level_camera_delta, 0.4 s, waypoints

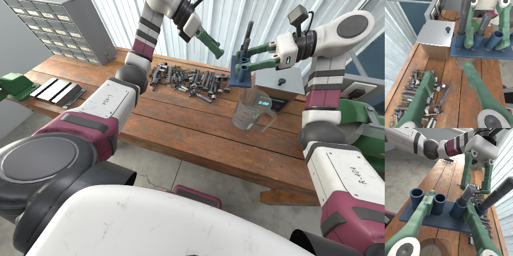R 145 224 358, -90 40 18, 20 1 98, 53. L 79 234 446, 77 63 -9, 3 -19 -98, 59. Camera 505, 0 86 51, 100 0 0

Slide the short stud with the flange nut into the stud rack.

R499497498501500501491 L456571552475449515468
